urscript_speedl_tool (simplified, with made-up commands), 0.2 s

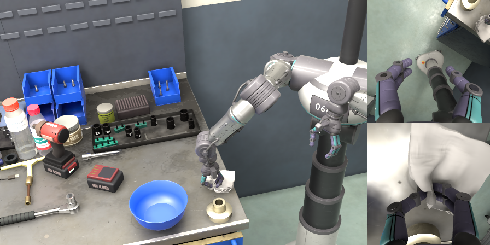R 28 975 1002, 9 100 3, 94 -10 32, 5, tips 0 -7 91, 8 9 94, -8 10 94. L 313 753 891, -23 97 -12, -59 -5 80, 45, tips 0 29 96, 8 -27 97, -8 -28 97. Camera 985, -4 58 81, 100 7 0

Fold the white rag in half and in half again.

right: speedl(in_tool([-0.001, -0.009, -0.001, -0.02, -0.01, 0.00]), a=5)
right: rq_move(255)
right: set_thumb([0.000, -0.012, 0.013])
right: set_index([0.000, 0.007, 0.005])
right: set_middle([0.000, 0.006, 0.006])
left: speedl(in_tool([0.000, 0.000, 0.000, 0.00, 0.00, 0.00]), a=5)
left: rq_move(116)
left: set_thumb([0.000, 0.000, 0.000])
left: set_index([0.000, 0.000, 0.000])
left: set_middle([0.000, 0.000, 0.000])
